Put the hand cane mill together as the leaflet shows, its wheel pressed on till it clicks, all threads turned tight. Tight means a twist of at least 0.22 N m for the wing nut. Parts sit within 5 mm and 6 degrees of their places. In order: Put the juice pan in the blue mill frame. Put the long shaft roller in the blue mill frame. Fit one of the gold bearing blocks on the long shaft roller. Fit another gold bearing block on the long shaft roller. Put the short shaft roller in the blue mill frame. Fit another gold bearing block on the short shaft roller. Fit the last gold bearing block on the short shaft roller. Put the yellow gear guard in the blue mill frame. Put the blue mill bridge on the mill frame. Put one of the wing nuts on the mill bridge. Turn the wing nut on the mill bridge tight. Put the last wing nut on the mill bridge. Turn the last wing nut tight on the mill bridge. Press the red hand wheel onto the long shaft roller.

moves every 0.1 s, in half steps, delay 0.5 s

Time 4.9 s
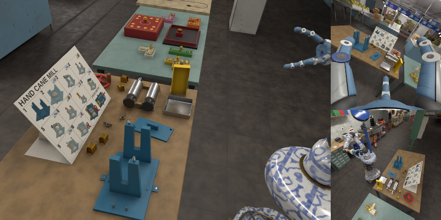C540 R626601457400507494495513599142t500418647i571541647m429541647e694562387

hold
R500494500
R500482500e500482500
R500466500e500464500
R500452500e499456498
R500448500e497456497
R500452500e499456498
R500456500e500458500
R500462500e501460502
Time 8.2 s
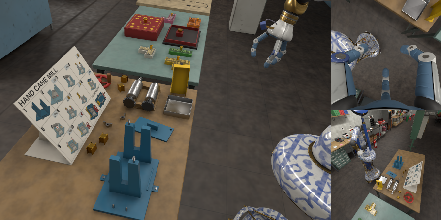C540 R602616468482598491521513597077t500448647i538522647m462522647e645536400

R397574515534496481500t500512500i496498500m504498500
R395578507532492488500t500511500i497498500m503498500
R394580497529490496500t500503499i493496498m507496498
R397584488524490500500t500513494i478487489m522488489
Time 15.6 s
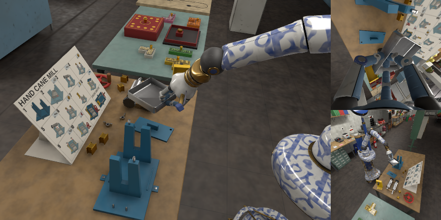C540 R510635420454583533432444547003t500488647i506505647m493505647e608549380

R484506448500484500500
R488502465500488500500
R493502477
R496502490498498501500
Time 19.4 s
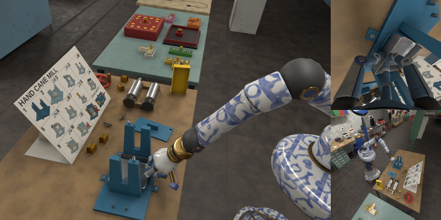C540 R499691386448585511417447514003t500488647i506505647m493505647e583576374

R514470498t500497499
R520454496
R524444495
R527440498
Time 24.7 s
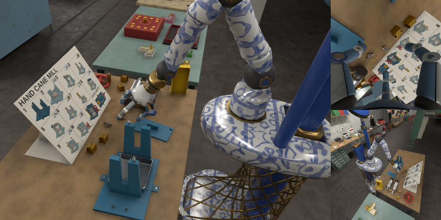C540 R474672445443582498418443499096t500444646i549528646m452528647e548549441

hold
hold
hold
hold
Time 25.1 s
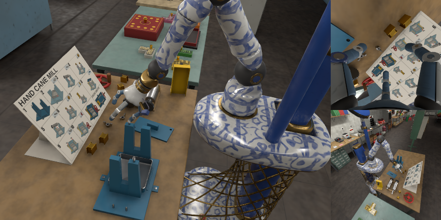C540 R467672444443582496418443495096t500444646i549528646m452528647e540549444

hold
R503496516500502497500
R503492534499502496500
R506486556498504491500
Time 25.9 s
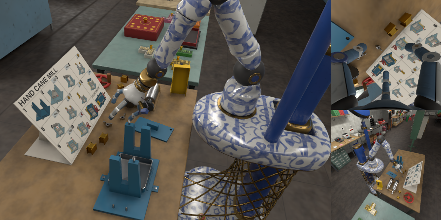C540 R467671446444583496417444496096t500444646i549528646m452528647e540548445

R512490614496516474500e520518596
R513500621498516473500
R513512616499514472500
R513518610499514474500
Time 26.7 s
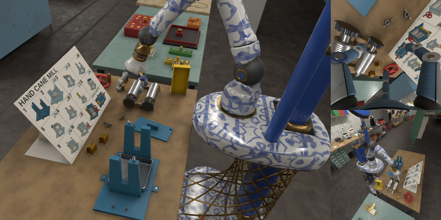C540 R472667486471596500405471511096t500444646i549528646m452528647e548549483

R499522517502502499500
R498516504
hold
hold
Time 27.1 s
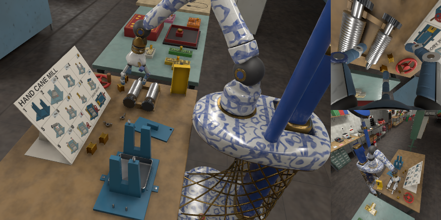C540 R474672506484599501403484518096t500444646i549528646m452528647e545557493

hold
R500500500
hold
hold
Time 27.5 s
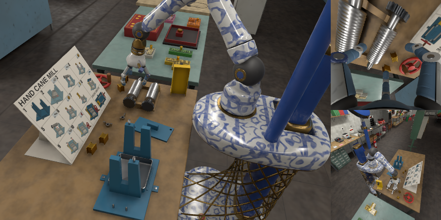C540 R474676509486599502403486519096t500444646i549528646m452528647e543560496

hold
R502518499
R503536497500498500500
R500548497
R497552500500498500500
R496550501
R496542501
R496530501
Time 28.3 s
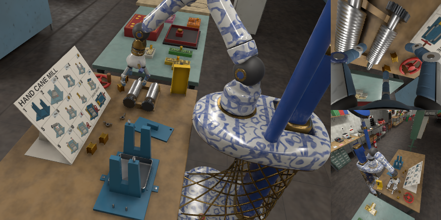C540 R474677509486599502403485519096t500444646i549528646m452528647e542561496

R497520500
R499510498
hold
hold
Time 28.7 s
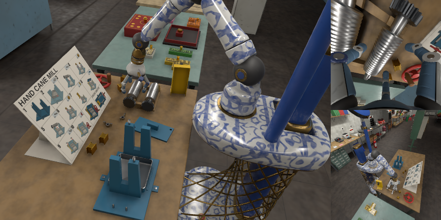C540 R474688509486599502403486518096t500444646i549528646m452528647e537567498

Rt500513500i492495500m509494500
Rt500525502i482490501m518489501
Ri483490500m518490500
Rt500521501i484491500m517491500
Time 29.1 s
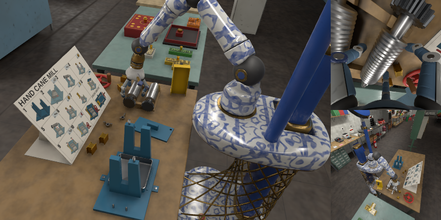C540 R473693509486599502403486518096t500444646i549528646m452528647e534570498

Rt500524499i484490499m517490498
Rt500525497i485488498m516487497
Ri487485497m513484496
R496498501i492485497m508485497
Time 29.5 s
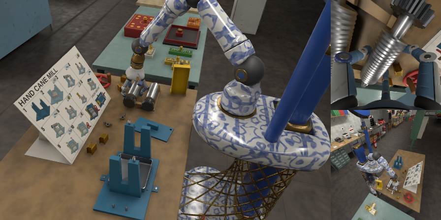C540 R473693509486599502403486518071t500458648i539522647m462522647e534570498

Ri495486498m505485497
Ri497487498m503486498
hold
hold
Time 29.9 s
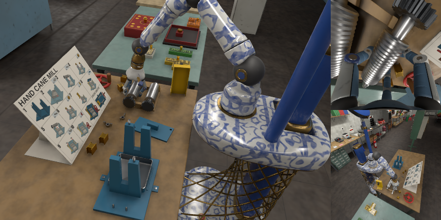C540 R474693509486599502403486518054t500462652i527521648m475521648e534570498

R496482501
R496464501
R497440500
R501416492e533460490
R503410473501500502500
R503414452501500504500
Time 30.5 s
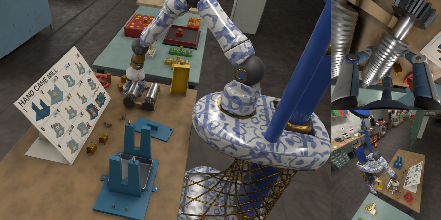C540 R474693509486599502403486518053t500461652i526520649m474520649e534570498

R505412429501500507500
R506404418501500510500
R509400413502500511500
R508400411502500511500
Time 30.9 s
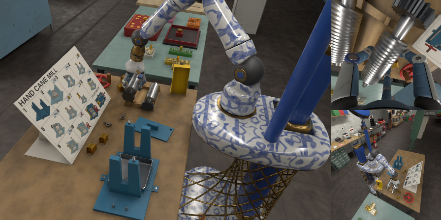C540 R473681508485599502403485518054t500461652i526520649m474520649e539564497

R508400411501498510500
R508402411499498511500
R508406406501500513500
R509412400502500514500
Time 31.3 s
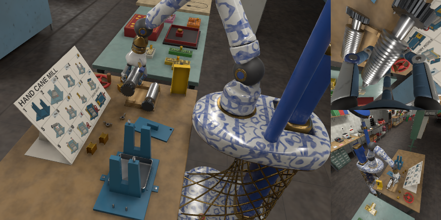C540 R474662493479598504404478518054t500461652i526520649m474520649e548551486

R509428391502500514500
R510444383503500516500
R512464376503500516500
R510480375502500514500
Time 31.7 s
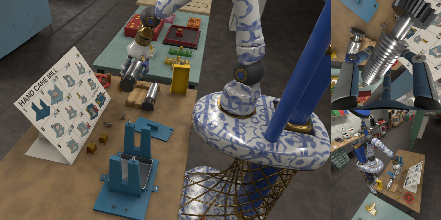C540 R476643474470595505406469517054t500461652i526520649m474520649e561540469

R510490375502500514500
R510494375500500516500
R511494372499500514500
R509496373501500513500
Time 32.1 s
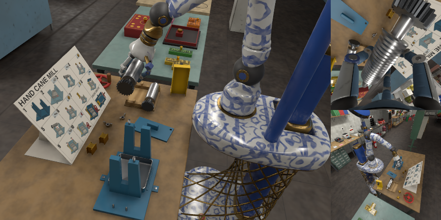C540 R478630450458591508411458516054t500461652i526520649m474520649e574535454

R509496379502500514500e426516500
R511502385500500516500e421522489
R508516403499500514500e422526475
R508534424499500508500e429530467
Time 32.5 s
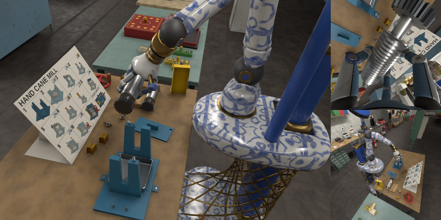C540 R480629423448585509416448515054t500461652i526520649m475520649e575535450

R506546455500500506500
R504544480
R505532496498500501500
R501520502
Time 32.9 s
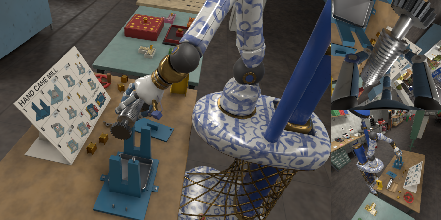C540 R481630397440579511422439514054t500461652i526520649m475520649e560538449

hold
hold
hold
hold
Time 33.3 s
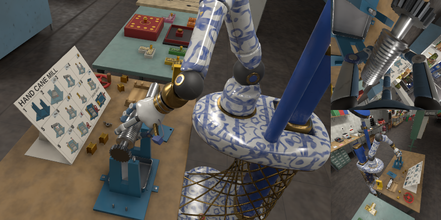C540 R482640388437577511425436514054t500460652i527519649m475520649e547544443

R503494500
hold
hold
hold
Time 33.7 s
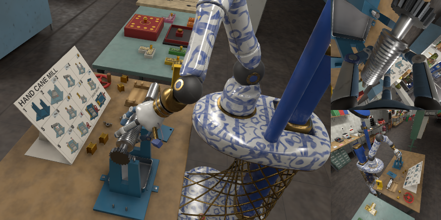C540 R482642388437577511425436514054t500460652i527519649m475520649e545545442

hold
R504492502
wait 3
R504508502
R504524502
R503530503
R503528503
R504526502
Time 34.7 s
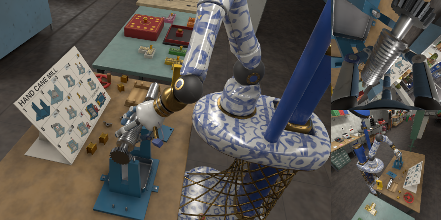C540 R482642388437577511425436514054t500460652i527519649m475520649e545545442

R506526500
R503532500
R503538500
R503546500500500500500
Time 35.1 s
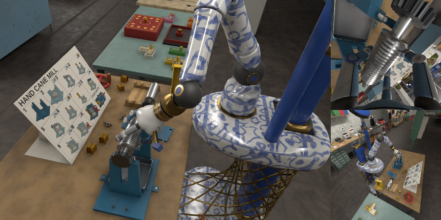C540 R482647388437577511425436514054t500460652i526519649m475520649e543547441

R503550500e461534486
R503552500e461536486
R504550502e470534484
R504546502
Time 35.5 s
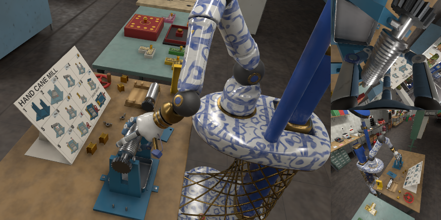C540 R482655389437577511425436514054t500460652i527519649m475520649e538550438

R503542500
R503532500
R503520500
R503512500
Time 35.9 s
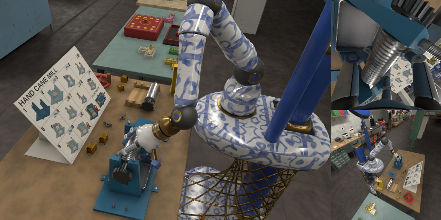C540 R482666389437577511425436514054t500460652i527519649m475520649e530557435

R503510500
hold
hold
hold
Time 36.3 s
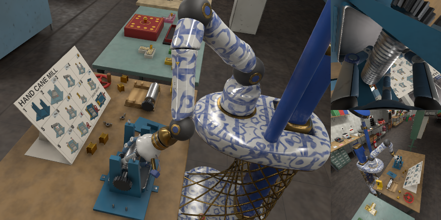C540 R482677389437577511425436514054t500460652i527519649m475520649e525564431

Rt500503499i509505500m491505500
Rt500472496i516509499m484509499
R503496500t500470496i517509499m483509499
Rt500470495i514508499m486508499
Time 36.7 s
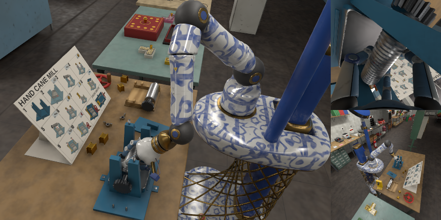C540 R483680388437577511425436514054t500460652i527519649m475520649e523567430

R498506501t500491496i501499499m498499499
Rt500506499i495493499m504495500
R500502500t500511500i491489498m506494500
Rm505496500
Rt500505500i495495499m502498499
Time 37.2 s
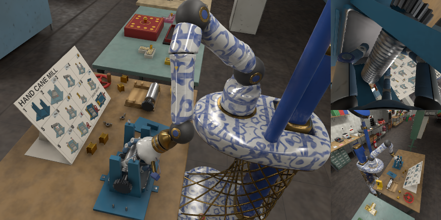C540 R483679388437577511425436514086t500440650i539526648m463526648e523566430

Rt500503500i496495499
hold
Ri497496499
hold
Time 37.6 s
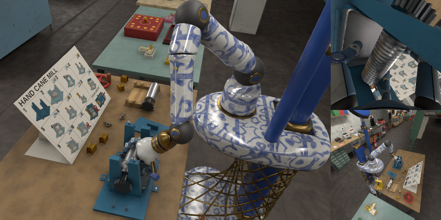C540 R483680389437577511424436514086t500436647i538522647m461525648e523567430

R503498500
R510484499
R517468498
R524450495
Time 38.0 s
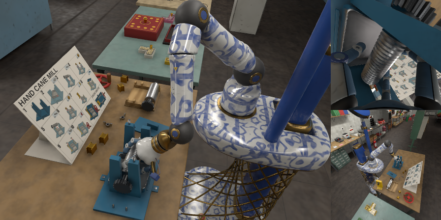C540 R483680389437577511424436514079t500441647i535521647m464523647e523567430

R524434495499500498500
R514416498493500492500t500502500m500499500
R500404503487498485500
R469412513473496478500t500503500
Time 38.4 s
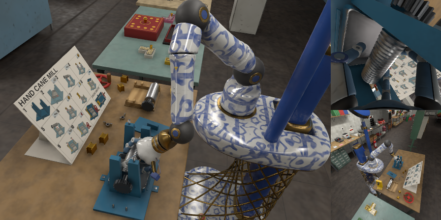C540 R483679389437577511424436514079t500441647i534521646m464523647e524565430

R435432522463496479500m500499500
R399460530463496487500t500502499e497498585
R377486535469498495500e461526574
R370500539482502497500e439546558
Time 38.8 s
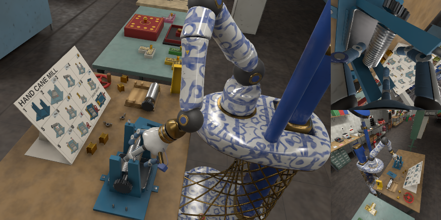C540 R488665388439578509423438515076t500442647i533517646m463523647e533555435

R372506542495506494500e427562544
R383522548509510479500e411588532
R398544559517510462500
R430568563518508450500
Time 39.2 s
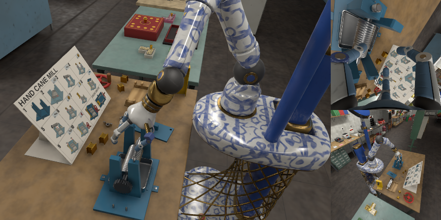C540 R476651391450586489415453525074t500445647i533517646m463522647e540547453

R459582562515506450500
R478580557509504458500
R486572551505504466500
R493562541503502479500
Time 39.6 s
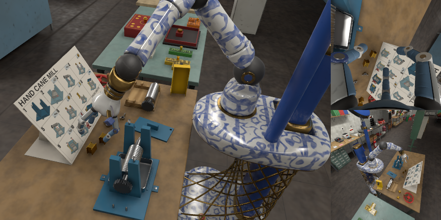C540 R449652399456589487413461531073t500445646i533517646m463522647e525561463

R497552527501502489500
R497536515502502496500
R498524507e494518502
R500512500
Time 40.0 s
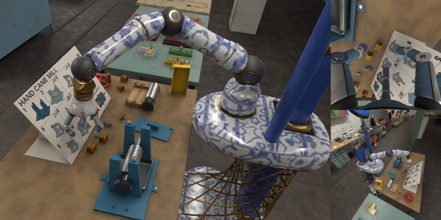C540 R439668412489599498406490532073t500445646i533517646m463521647e509585461

hold
hold
Rt500510500i488494499m509495499
Ri490495503m511494503
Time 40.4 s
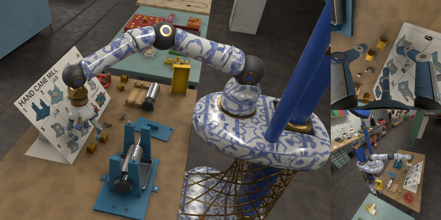C540 R438679419501600499406501534073t500445646i533517646m463521647e505595460

Ri490496503m510494503
Ri489495502m511493502
Ri486493498m515491498
Ri489494498m516491497
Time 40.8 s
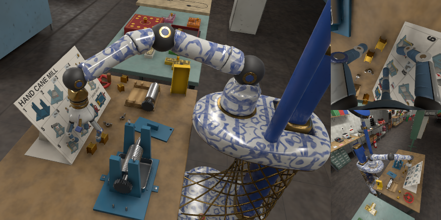C540 R438681419500600500406500534073t500446646i532517646m463521647e504597460

hold
hold
hold
hold
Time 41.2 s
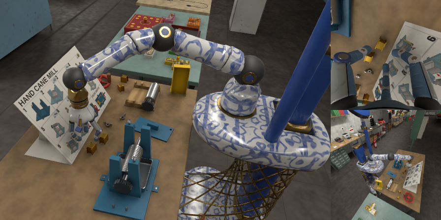C540 R438681419500600500406500534047t500455646i519511649m476514650e504597460

hold
hold
R500500500
hold
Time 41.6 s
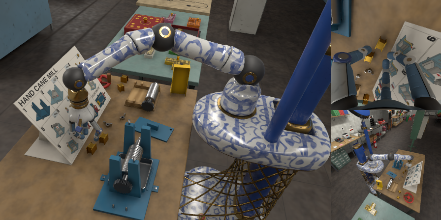C540 R438681419500600500406500534030t500455646i511506647m490506647e504597460

hold
R500512497500498500500
R500526497500496500500
R502538496500496500500
R502542496500496500500
R500540497
R500532500
R500522500
R500516500
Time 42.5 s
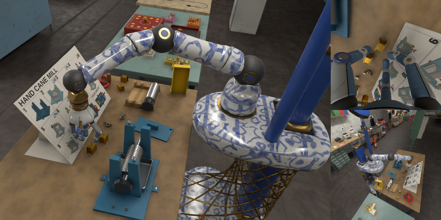C540 R438684418500600500405500532030t500455646i511506647m490506647e504598460

R500510500
hold
hold
hold
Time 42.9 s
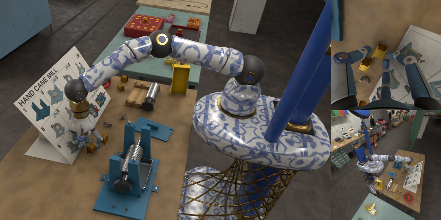C540 R438692418500600500405500531030t500455646i511506647m490506647e503603459

Rt500516500i493496497m506496497
hold
Ri494497498
Rt500511500
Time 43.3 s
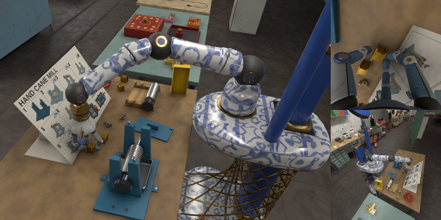C540 R438695418500600500405500531030t500455646i511506647m490506647e502604458

Rt500514498i496497498m503498499
Rt500518497i495496497m505497498
Rt500519494i493493495m508494496
Rt500519492i491489493m510490493
Rt500518491i490485491m513486491
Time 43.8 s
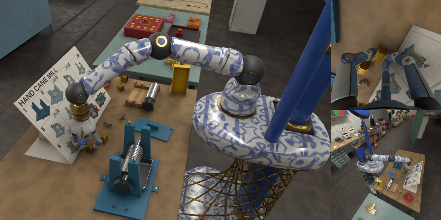C540 R438695418500600500405500531017t500467647i507504645m493504645e502604459

Rt500517489i488482488m514482488
Rt500516489i487479486m514480486
hold
R500494500
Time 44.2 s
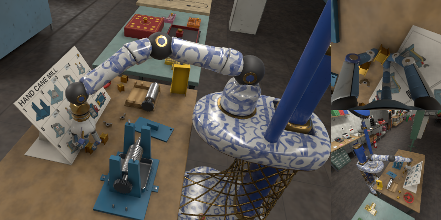C540 R438694418500600500405500531015t500472648i506507646m493507646e502604459

R500480500
R502462499
R505444496500498500500e507472508
R511432488500494500500
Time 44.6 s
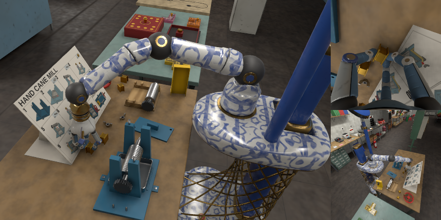C540 R438695418500600500405500531014t500468646i507502645m495503645e502604459

R520426474501478507500
R531420462502462517500
R540414455499450530500e541406528
R545412451499444538500e553400534
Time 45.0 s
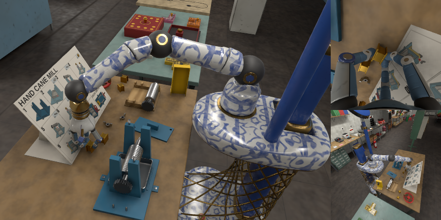C540 R438691418500600500405500531015t500466645i507500644m495500644e503601459

R546410449499438541500e559404528
R546412449503436537500e558418521
R543420452509434526500e545444512
R539430453517432514500e525470502
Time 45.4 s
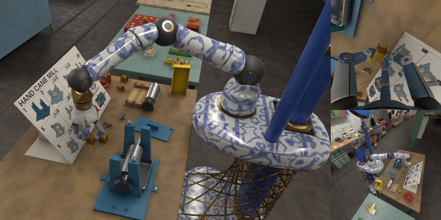C540 R442676413493600500401493515015t500466645i507500644m495500644e507589461

R537442452527434498500
R539450445534440481500
R547460432538446467500
R558472423540450460500
